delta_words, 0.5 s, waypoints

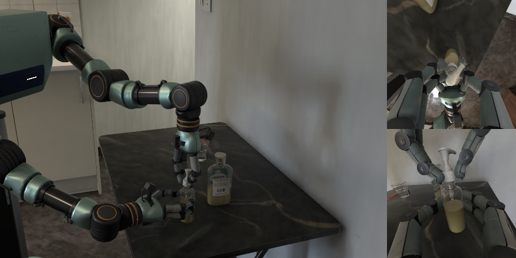R -21 582 967, 81 5 58, 58 10 -81, 33, tips 0 -23 145, 12 26 147, -12 29 146. L -15 526 968, -3 100 -2, 51 -1 -86, 15, tips 0 18 145, 12 -16 146, -12 -12 146. Camera 1427, 0 36 93, 100 -1 0

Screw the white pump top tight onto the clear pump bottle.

R right 0 close 15t500525489i500478493m500480494 L left 2 down 2 near 3 close 15t500494498i500504499m500505498
